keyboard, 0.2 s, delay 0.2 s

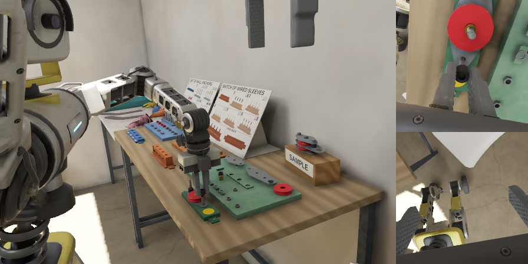R 88 -2 363, 0 100 0, 18 0 -98, 110. L -23 404 807, 0 100 0, 92 0 40, 16. Base. Camera 1308, -2 27 96, 100 9 0

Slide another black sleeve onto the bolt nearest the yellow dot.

L> f12 x16
